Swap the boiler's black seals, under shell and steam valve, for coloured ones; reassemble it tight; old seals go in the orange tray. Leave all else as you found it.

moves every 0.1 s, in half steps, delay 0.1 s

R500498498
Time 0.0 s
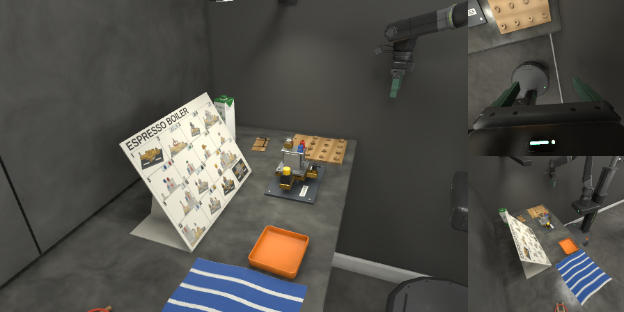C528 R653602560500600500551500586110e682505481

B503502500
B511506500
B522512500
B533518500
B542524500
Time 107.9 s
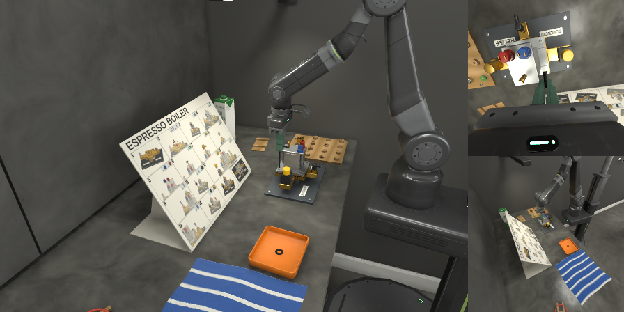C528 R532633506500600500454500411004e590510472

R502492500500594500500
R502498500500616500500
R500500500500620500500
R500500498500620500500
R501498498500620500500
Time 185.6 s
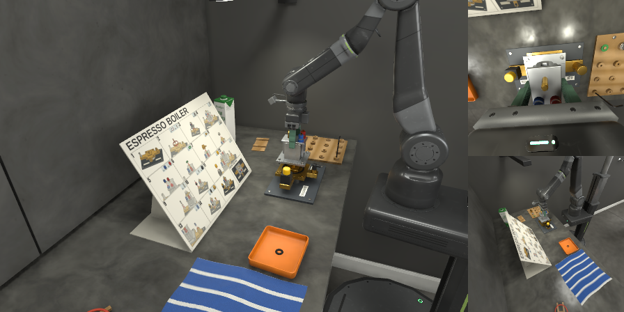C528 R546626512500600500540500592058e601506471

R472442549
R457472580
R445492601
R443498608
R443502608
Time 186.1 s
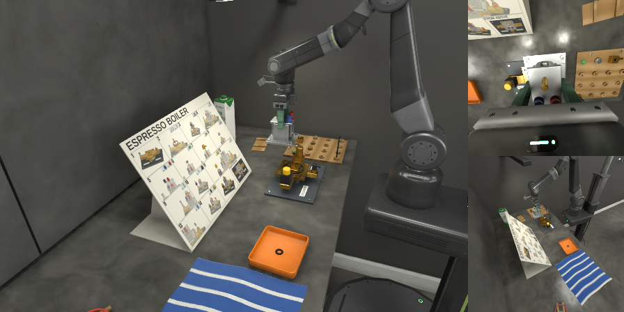C528 R536618530500600500540500592058e596508477

R445510601
R458542575
R474576547
R488602521
R499612504
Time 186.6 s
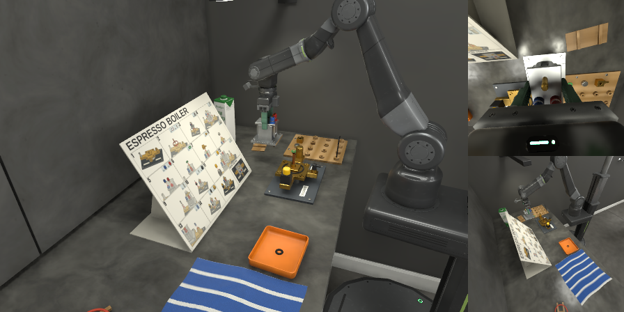C528 R525631551500600500540500592058e580520493

R503600497
R503576495
R503552495
R501534496
R501514498
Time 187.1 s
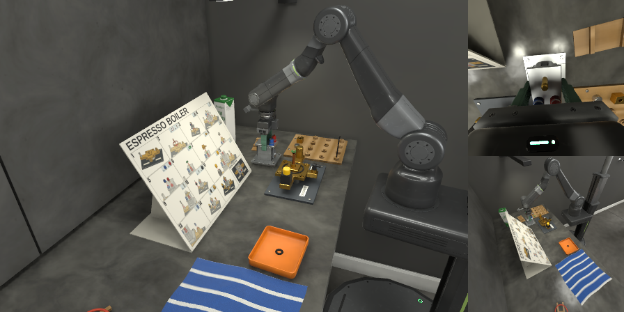C528 R525653551500600500540500592058e570529500

R501502498
hold
hold
hold
R502498500500500500518
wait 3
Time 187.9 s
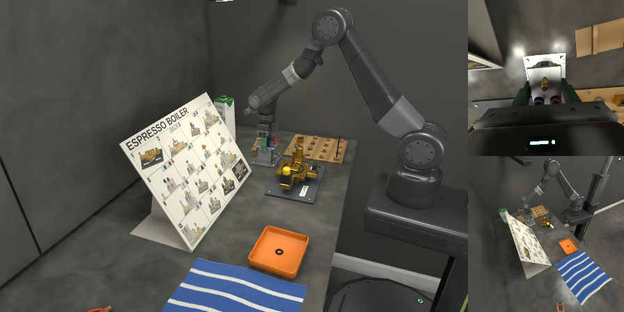C528 R525654551500600500540500592060e569531501

R501500498
R501500498
hold
hold
R502476500
R502454500
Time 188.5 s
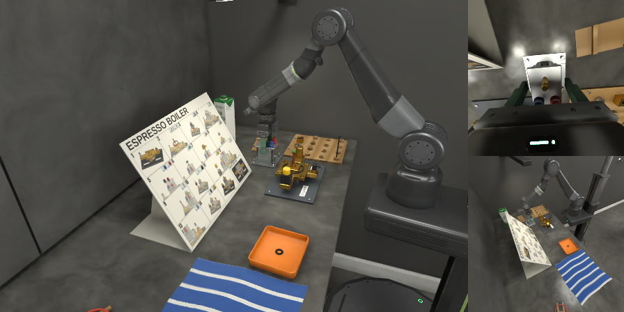C528 R525654551500600500540500592076e569531501

R501434498
R501430498500498502500
R502438491501488504500
R506456480501474506460
R511474460503448514460
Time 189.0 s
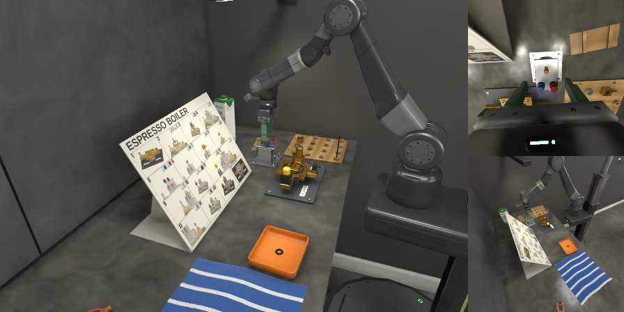C528 R525638550498600500534500594076e575524496

R519488440503424520460
R523496429500410525500
R522498425496406526460
R523500423491406525460
R525502420488406521500
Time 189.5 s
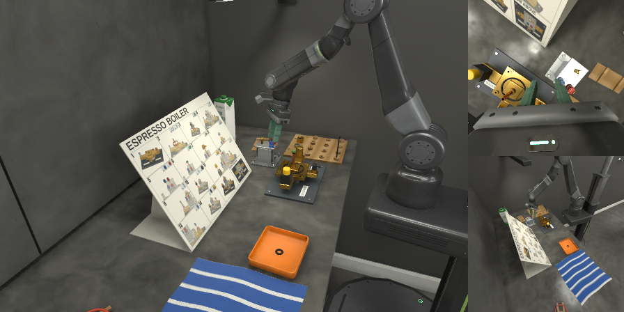C528 R530636531479597489454500589036e587514488

R527504422484406518500
R528506426481412517500
R522522446484434512500
R515536466491460504500
R507528484494482501500
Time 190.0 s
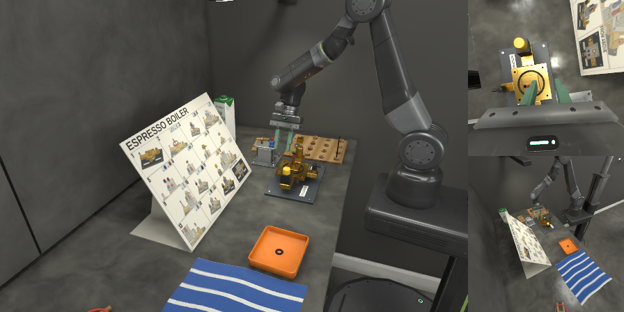C528 R536641515483592464409500542017e585516491

R503508493498494500500
hold
hold
R502500500
hold
hold
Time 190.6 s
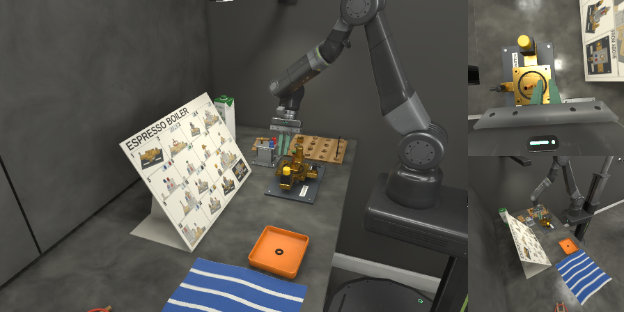C528 R536642515484591463408500539010e585517491

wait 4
R502532500
R501560498
R500556498
R502532500
R504514499
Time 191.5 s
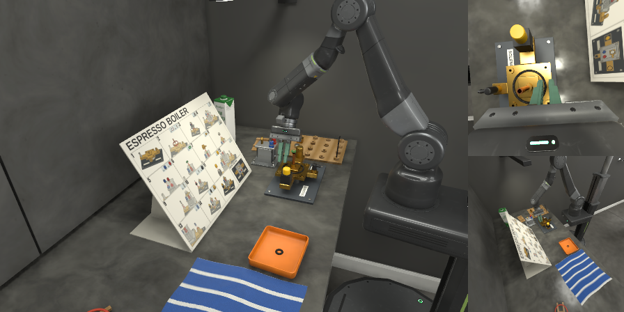C528 R536652515484591462408500540010e579521495

R505506497
R503506497
R501510498
hold
hold
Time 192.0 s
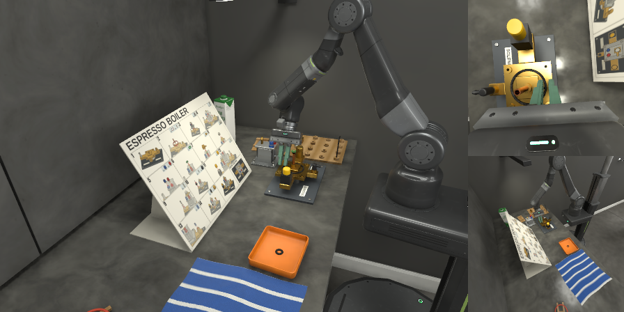C528 R536654515484591463408500540010e578522496

R504500499
hold
R504500499500500500497
hold
hold
hold
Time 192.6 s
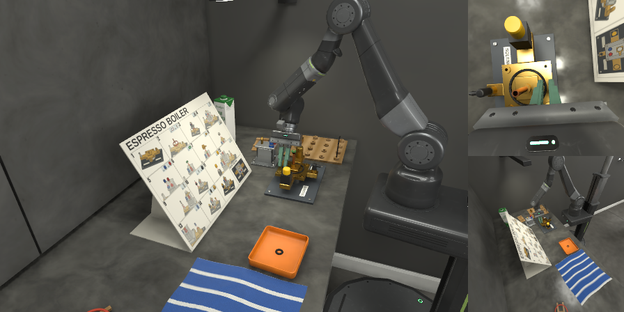C528 R536655514484591463408500540010e577523497

hold
R500500500500500500497
hold
hold
R502500500500500500504
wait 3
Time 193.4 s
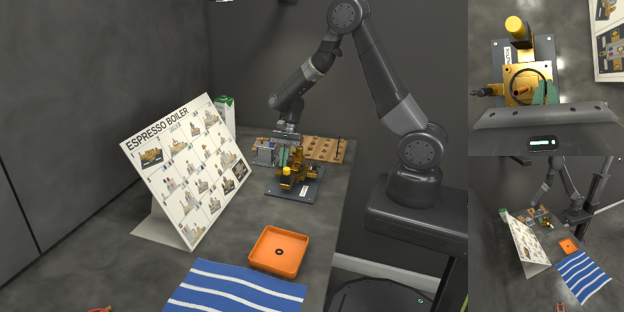C528 R537655514484591462408500540005e577523497

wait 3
R502496500
R501492498
R503486497
R503476497
R502462500
R500450500
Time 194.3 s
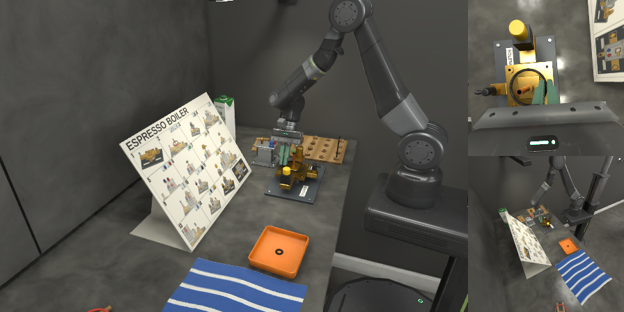C528 R537652514484591462408500540005e579521495

R500442500
R501440496
R498450484
R494464466500502500500
R486482431500504500500
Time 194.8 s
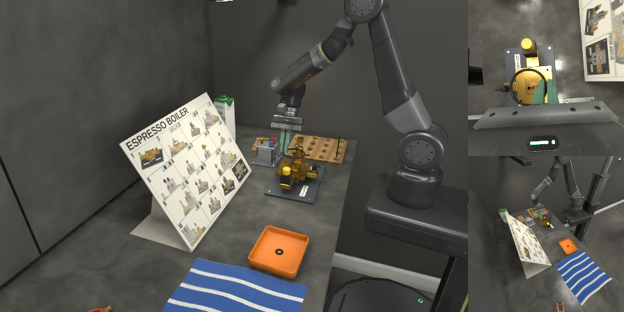C528 R537638513484591463408500540005e587515489

R480496398500508500500
R476506378500510500500
R475508372500510500500
R475510372500510500500
R475512374499510502500
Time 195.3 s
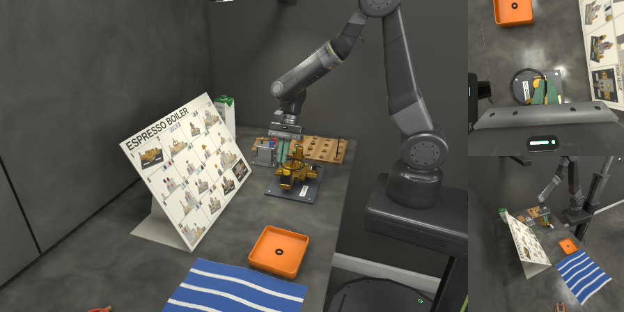C528 R531638487482592464411500546005e589510475

R475516374499510502500
R475518374498510500500
R475518374498510500500
R476520376498508500500
R474520377500508500500
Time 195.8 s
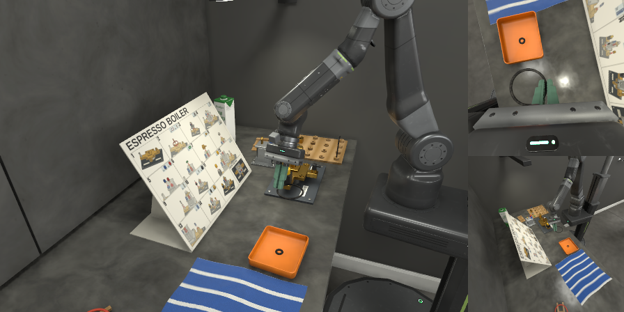C528 R524642454478591466416500554005e587510460

R474518377500510500500
R477518384499510502500
R481516402499508502500
R487508443
R495500481
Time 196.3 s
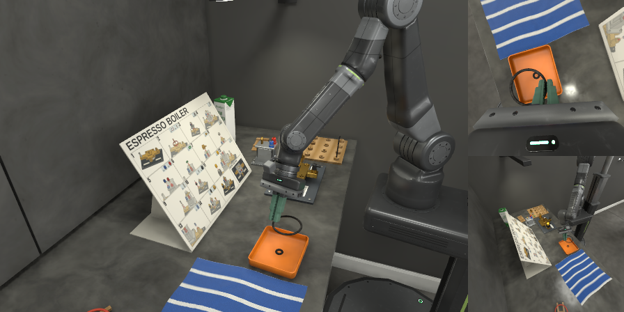C528 R517647423475592468421500561005e581514444

hold
hold
R500500502
hold
R500500502
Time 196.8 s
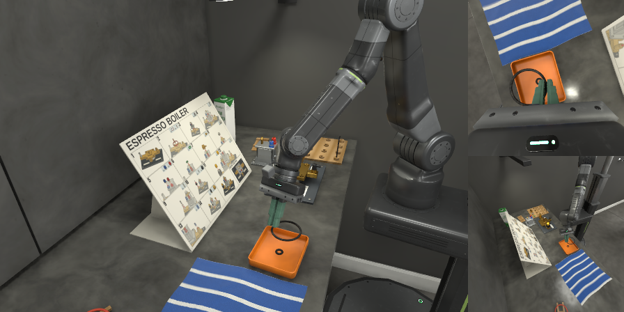C528 R517647421475591468421500561005e581514442

R501500504
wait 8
R502498501
hold
hold
R498526499
R493554497
